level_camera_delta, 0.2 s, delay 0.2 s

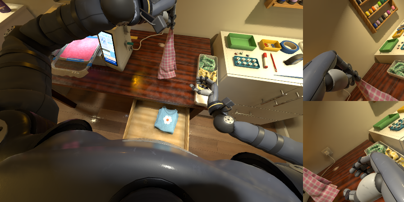R 219 430 300, -66 29 69, 70 -8 71, 36, tips 15 21 124, 21 72 126, 4 72 125, -12 73 121, -28 75 109. L 70 234 417, 37 85 37, -60 52 -61, 0, tips 12 -56 121, 22 -48 125, 2 -48 126, -12 -47 122, -28 -49 110. Base. Camera 802, 0 91 42, 100 0 0

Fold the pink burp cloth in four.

R495506499498502511501t500500500i499500500m500500500l500500501 L500499500t507474484i497521489m503512493r500500500l500500500 B500500500
